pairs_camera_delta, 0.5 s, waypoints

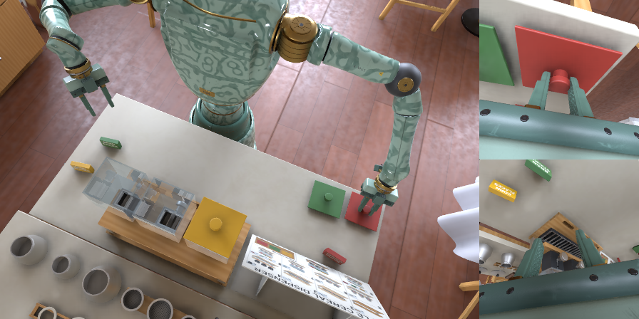R -428 -162 1029, 17 70 69, 80 -51 31, 50. L 454 181 1195, -22 73 64, 92 37 -11, 28. Base. Camera 1153, 7 -42 -90

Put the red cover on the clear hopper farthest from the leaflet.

R: position x=+0 y=+0 z=+0 | L: position x=-4 y=-8 z=-15 rotation rx=+0.0 ry=-0.4 rz=+0.2 grip=-28 | base forward=+0 left=+0 turn_left=+0.0
